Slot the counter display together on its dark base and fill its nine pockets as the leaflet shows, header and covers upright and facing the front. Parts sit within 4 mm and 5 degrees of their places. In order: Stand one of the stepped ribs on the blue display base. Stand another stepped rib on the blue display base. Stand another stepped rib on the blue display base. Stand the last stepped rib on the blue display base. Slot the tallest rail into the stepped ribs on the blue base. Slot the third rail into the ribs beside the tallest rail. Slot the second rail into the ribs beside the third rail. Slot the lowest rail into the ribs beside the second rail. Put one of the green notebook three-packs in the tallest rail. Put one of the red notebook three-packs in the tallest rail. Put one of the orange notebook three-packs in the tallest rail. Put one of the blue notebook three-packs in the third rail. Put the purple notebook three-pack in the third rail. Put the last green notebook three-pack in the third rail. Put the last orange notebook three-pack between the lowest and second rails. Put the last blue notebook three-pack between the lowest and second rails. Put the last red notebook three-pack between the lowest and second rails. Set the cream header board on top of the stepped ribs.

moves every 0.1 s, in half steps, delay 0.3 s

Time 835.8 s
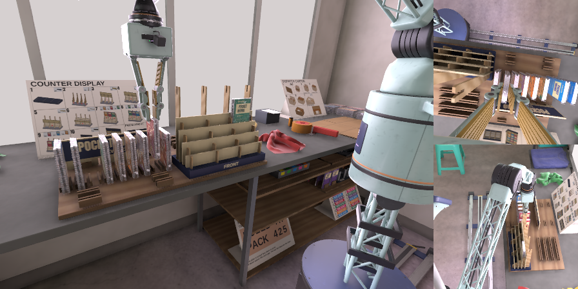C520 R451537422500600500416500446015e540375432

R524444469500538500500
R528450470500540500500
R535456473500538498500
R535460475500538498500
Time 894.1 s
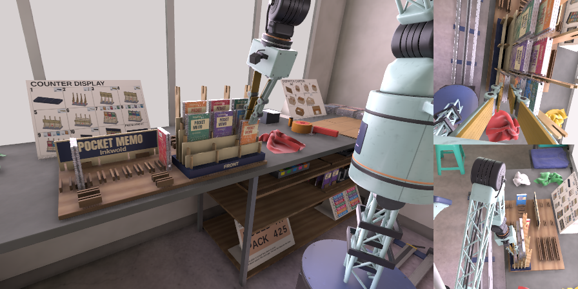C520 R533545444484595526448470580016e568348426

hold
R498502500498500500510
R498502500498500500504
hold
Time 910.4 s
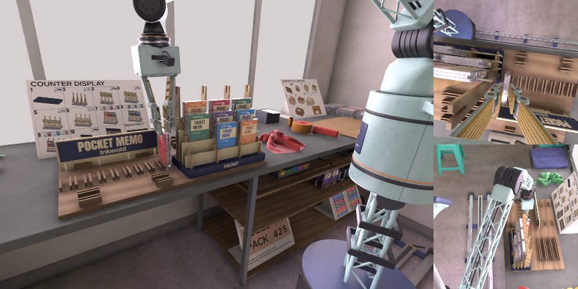C520 R458552427505600503416506446015e535382432

R499432480500508502500
R499424460500516502500
R504434441500526502500
R509446432500534502500
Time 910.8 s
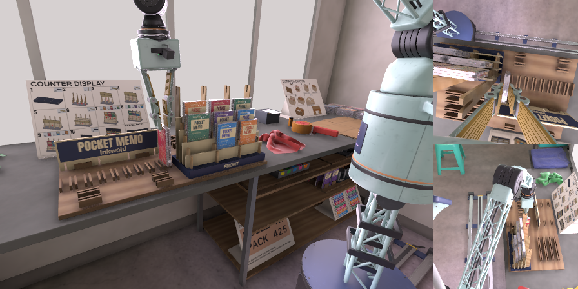C520 R458546426504600503416505447015e537379432

R517456431500538502500
R520460439500538500500
R525464448500538500500
R526468456498538502500
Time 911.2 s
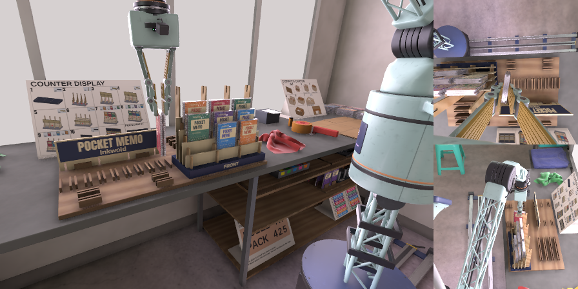C520 R460533414502600503406503465015e544371427

R531470464498538502500
R533474473498538502500
R534480481500538500500
R536482485500538500500
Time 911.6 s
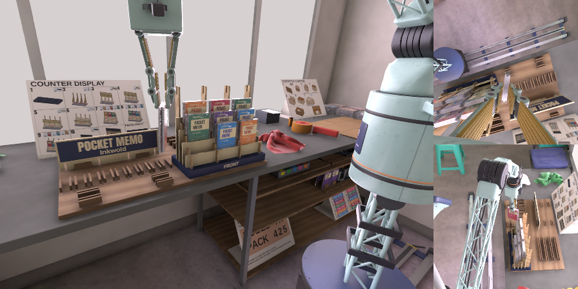C520 R465526403501600503400501492015e551365421

R539484491500536502500
R540488499500536502500
R541492507500538500500
R538496513500538500500
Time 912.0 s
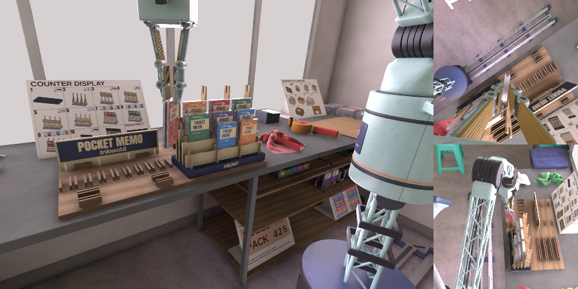C520 R472521399500600503402499520015e557359419

R539500517500538500500
R537502521500536500500
R536506527500536500500
R533508534500538502500
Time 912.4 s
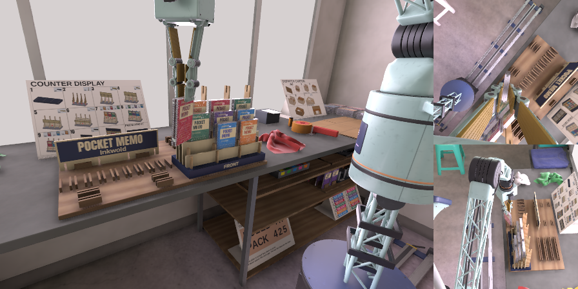C520 R481520401498600503411497546015e563353419

R531510538500538502500
R529514538502536502500
R524520541502534500500
R520522542502530500500
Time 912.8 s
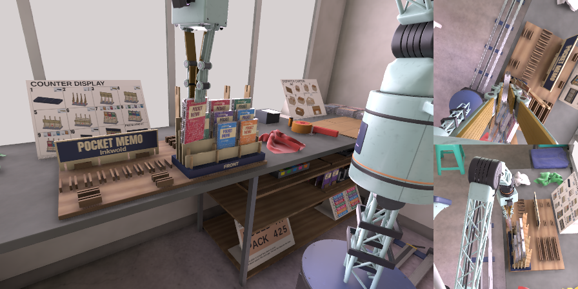C520 R488522407497600503427496569015e567350422

R509522537502518500500
R505520524
R499512510
hold
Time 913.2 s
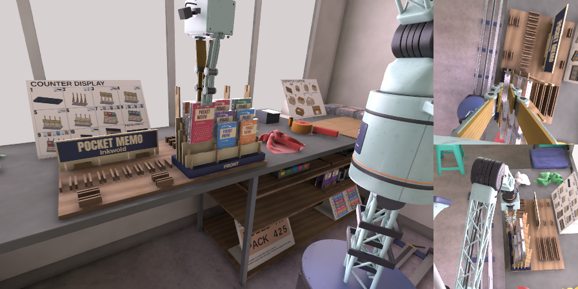C520 R492526416497600504445495583015e567349426

R500498500500500500500
hold
hold
R498504502
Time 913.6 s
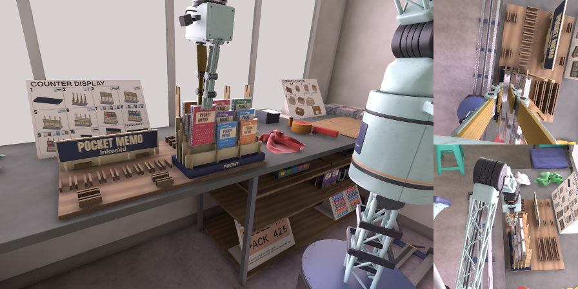C520 R492528418497600505446494584015e565350427

R497508506
R497518508
R499524506
R500530502502500502500
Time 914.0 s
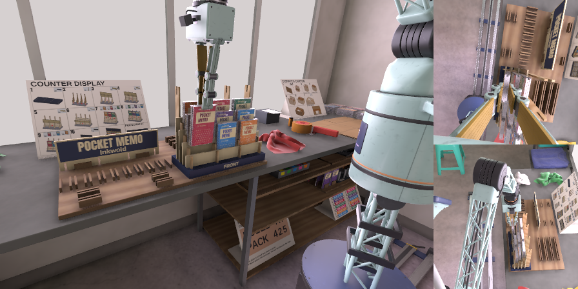C520 R492529418497600505446495584015e565350427

R500532500504500503500
R503532496511500507500
R505528495520500511500
R505522493524500515500
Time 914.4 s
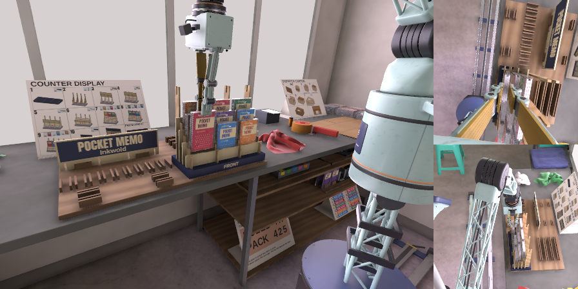C520 R492534419497600505446494584015e562353427

R503518494524500517500
R501516496522500513500
R498518498
R495518505504500501500
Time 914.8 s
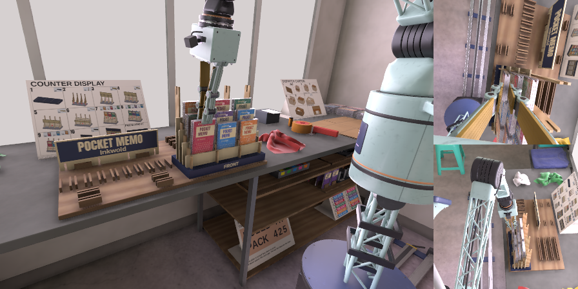C520 R493540418489598517447480582015e561355420

R495520507498500498500
R499514504496500499500
R500508500
hold
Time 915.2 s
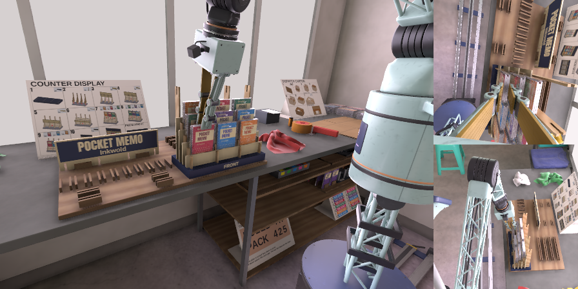C520 R492544418485596524448472581016e559358414

hold
R500506502498500500510
R500506502498500500505
hold
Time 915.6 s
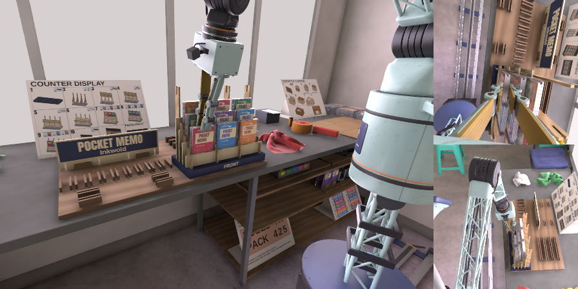C520 R492545418486596523448473581016e558359415

hold
hold
hold
R500498500
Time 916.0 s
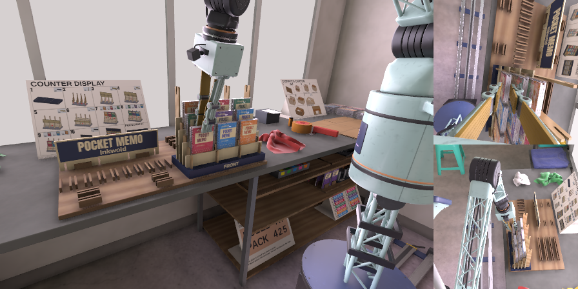C520 R492545418486596522448474581021e558359415

R500488500
R500472498
R505444489
R499426478500500498495
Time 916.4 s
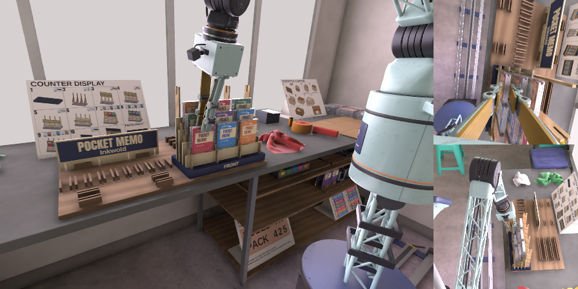C520 R492545419486597522448474581021e558359415

R473434463497500496500
R438462458493500495500
R410492464491500491500
R396510478489500493500
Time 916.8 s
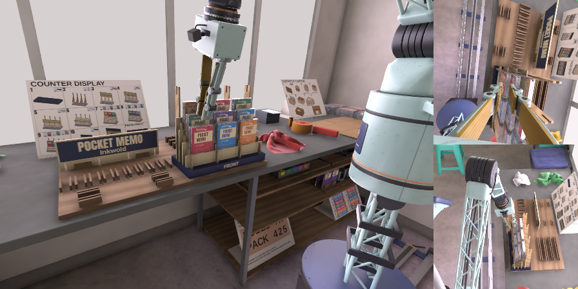C520 R492533416485597521448474581021e564353416

R391524500487500494500
R394532520487500496500
R398536534488500498500
R400540540488498500500
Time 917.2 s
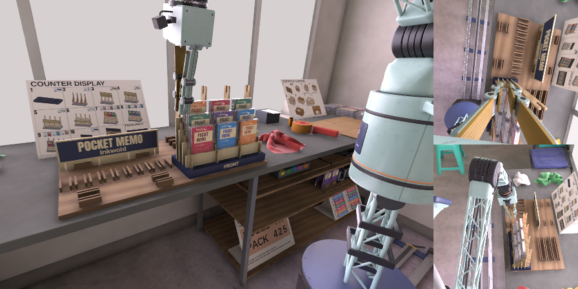C520 R474531409492598516447482583016e559358416

R401540544490498501500
R401540546492500501500
R401538544492500501500
R401538544492500501500
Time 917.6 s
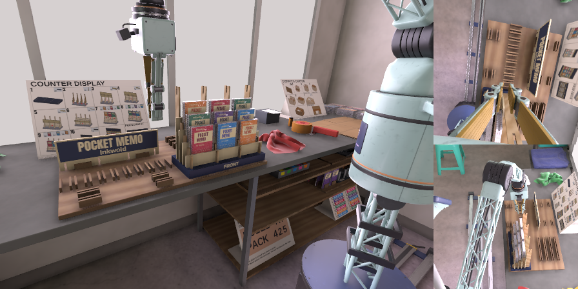C520 R453538416497600509446491584016e543373423

R401536544494500503500
R401532542494500503500
R410528534
R425524528496500503500
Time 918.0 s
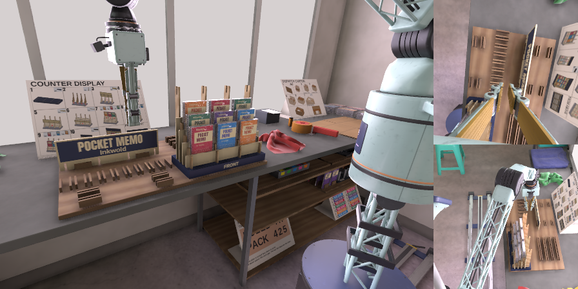C520 R433545424500600504446497584016e530390430

R448516517
R465512513
R483506506
hold
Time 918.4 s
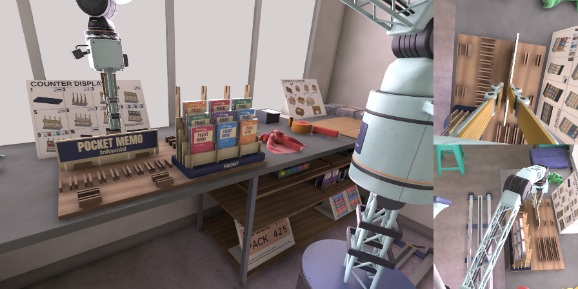C520 R416550430502600501446501584016e519408436

hold
hold
R500508500
R500516500
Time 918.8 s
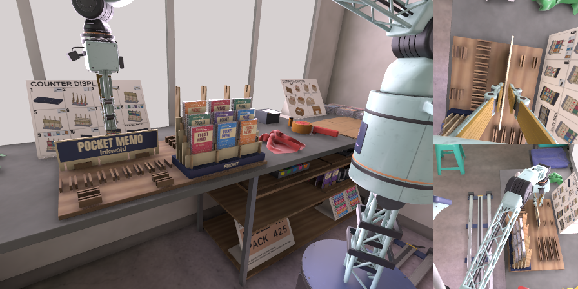C520 R413551432501600501446500584016e517413437

R500530502498500500500
R500538502
R500542502
R502538498
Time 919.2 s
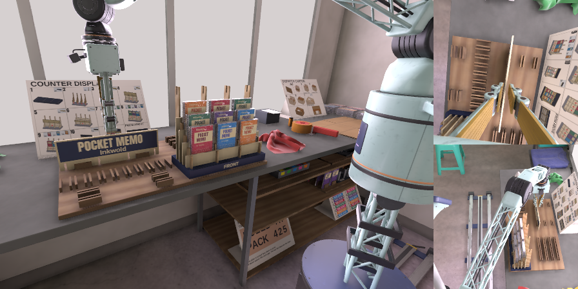C520 R413553431500600501446500584016e517413437

R502524500
R500514500500500502500
R498506500
R500504500
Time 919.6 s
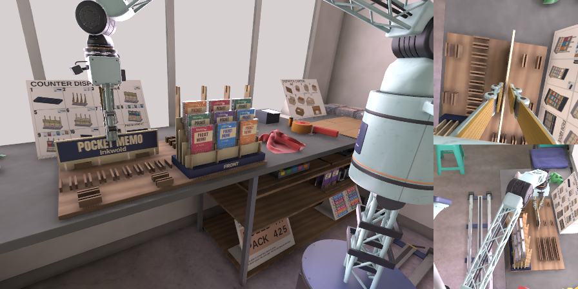C520 R413561432500600500446500584016e515418438

hold
R500500500500500500484
hold
hold
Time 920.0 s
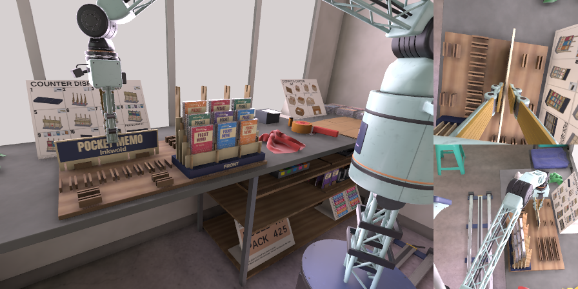C520 R413563432500600500446500584016e515418438

hold
hold
hold
R502488500
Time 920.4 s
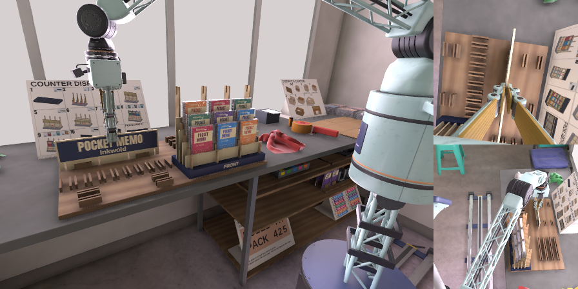C520 R413563432500600500446500584004e515418438

R504466501
R521440507
R549424516
R570420523
R578420524
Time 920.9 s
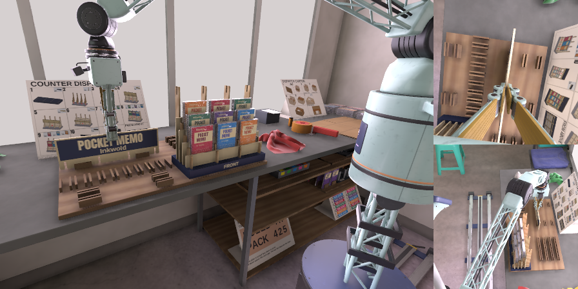C520 R414560432499600500446500584004e516416438

R578420524
R578422524
R578420524
R576422524
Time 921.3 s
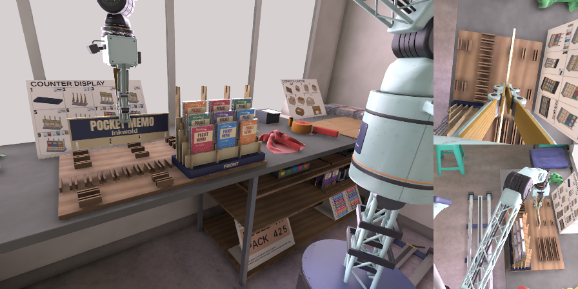C520 R426545436497600500446498584004e526394440

R576420526
R578420526
R578420524
R578422524501500494500
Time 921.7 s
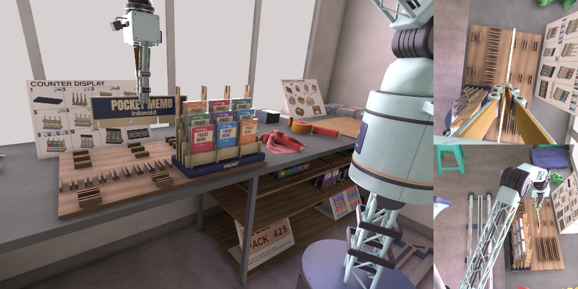C520 R442528441497600500446499584004e540374443

R576422526
R576422526
R578422524
R580426522
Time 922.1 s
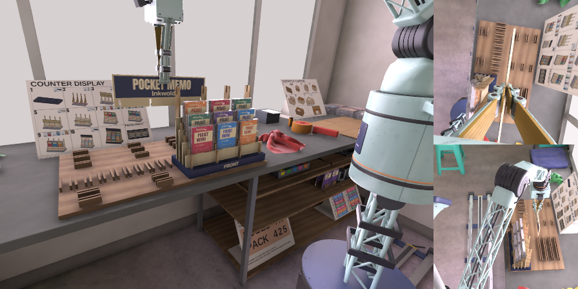C520 R458512446497600500446499584004e555357446

R583438517
R590454508
R597476499
R602492490
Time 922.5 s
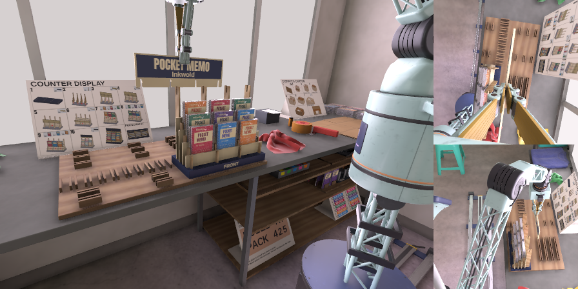C520 R474496452498600500446499584004e572343449

R583508487
R547520488
R513522492
R499514496
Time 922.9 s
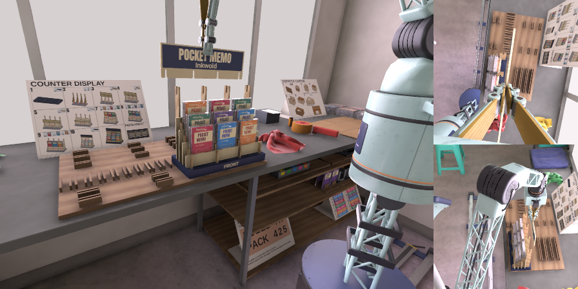C520 R494490452497600500446498584004e589333449

hold
hold
hold
R500504500
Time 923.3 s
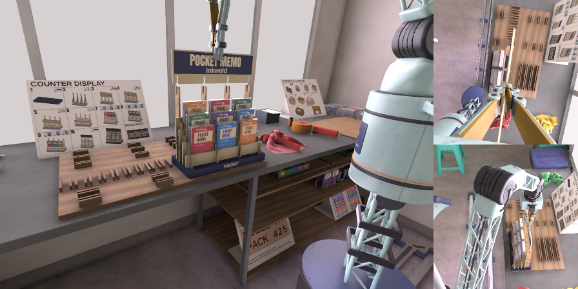C520 R500494450500600500446500584004e590332448

R500510500
R500518500
R500522500
R500526500
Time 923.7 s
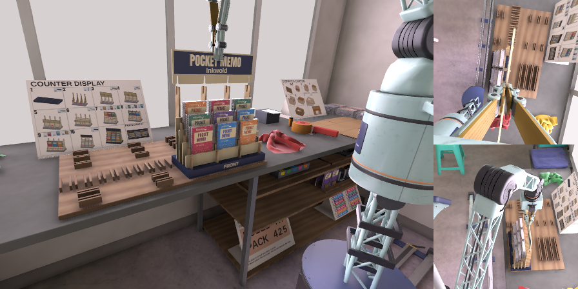C520 R500494450500600500446500584004e590332448

R500528500500500502500
R500530500
R500530500
R500530500
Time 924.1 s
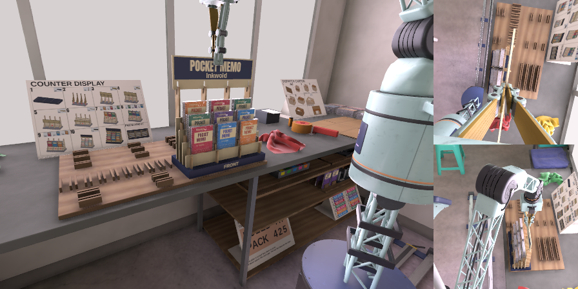C520 R500499450500600500446500584004e587334448

R500530500
R500522500
R500514500
R500506500
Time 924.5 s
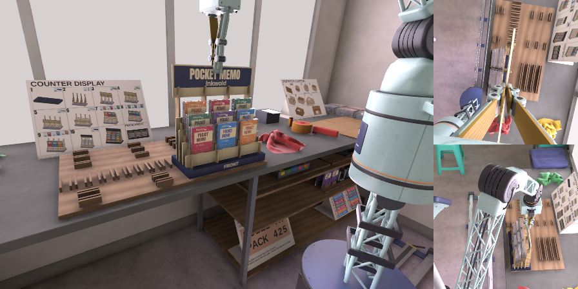C520 R500505450499600500446500584004e583336448

hold
hold
R500504500500500500510
R500504500500500500508
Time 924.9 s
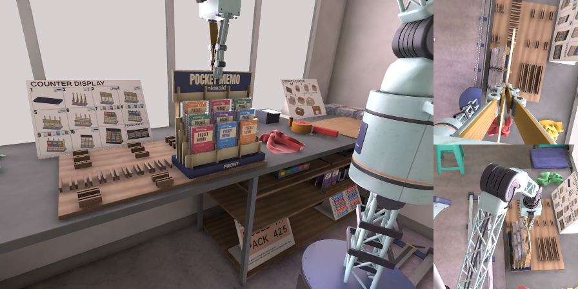C520 R500508450499600500446499584004e581337448

hold
hold
hold
hold
R500492500
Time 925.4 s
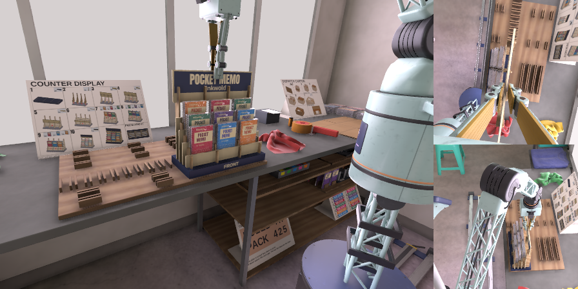C520 R500509450499600500446499584014e581338448

R500480500
R500456500500500500516
R500432500
R502414500
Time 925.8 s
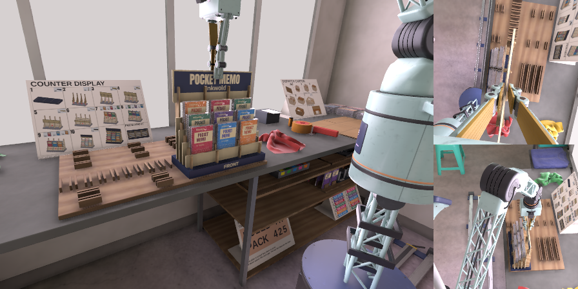C520 R500508450499600500446499584014e581337448

R502412500
R500426500
R500450500
R500474500
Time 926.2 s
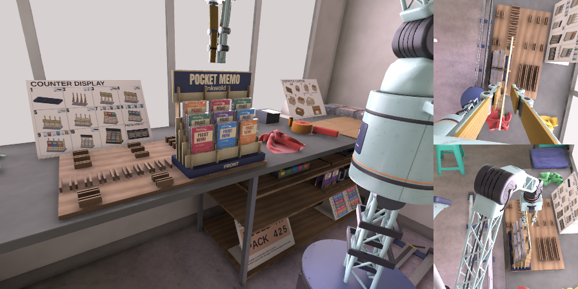C520 R500493450498600500446499584030e589333448

hold
R500500500
R500500500
hold
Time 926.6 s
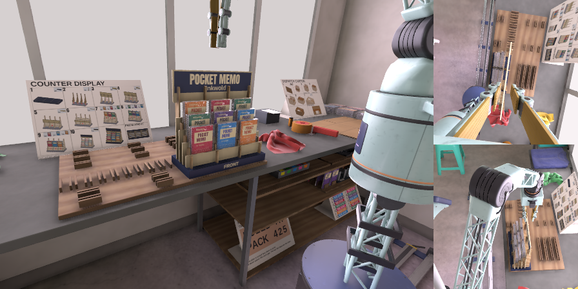C520 R500484450499600500446499584030e596329448

hold
hold
hold
hold
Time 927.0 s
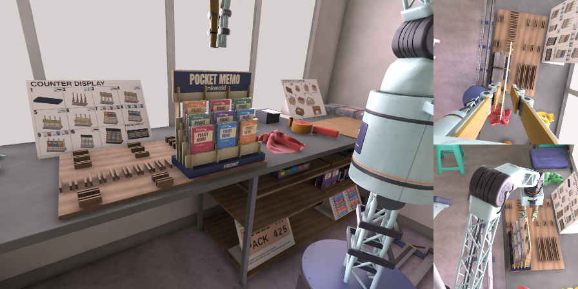C520 R500484450499600500446499584030e596329448

hold
hold
hold
hold
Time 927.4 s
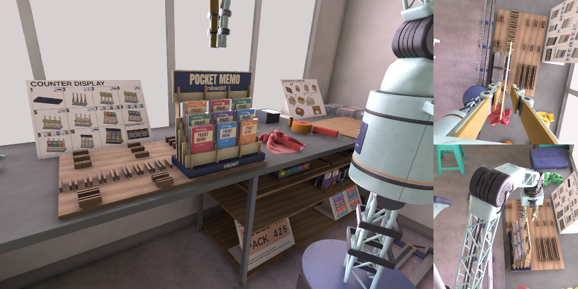C520 R500484450499600500446499584030e596329448

done
